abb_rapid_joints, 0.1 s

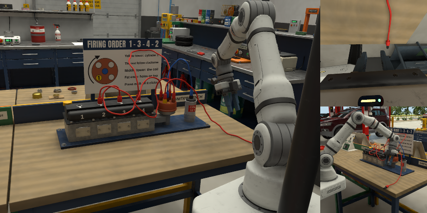R joints 31 36 89 -15 78 -22, 466 -306 162, -45 -2 -89, -5 -100 4, 33. Torso joints 555. Base. Camera -302 648 559, 77 -56 -32, -58 -82 4
MoveAbsJ [30.8,36.1,89.4,-14.5,77.7,-21.5], vmax, fine, tool0;
g_MoveTo 33.5;
Set_torso [555.0];
Set_base [0.0,0.0,0.0];

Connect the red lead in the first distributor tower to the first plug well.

MoveAbsJ [32.0,43.9,83.6,-19.4,84.6,-22.5], vmax, fine, tool0;
